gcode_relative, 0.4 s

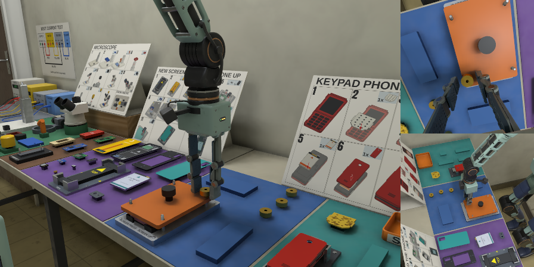R 500 -23 63, 0 0 -100, -2 100 0, 39. Base. Camera 11 -464 366, 71 65 -27, 67 -74 -3

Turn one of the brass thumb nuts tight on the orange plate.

G91 G1 X0.2 Y-0.9 Z0.2 A0.2 B0.2 C47.9 S39.3
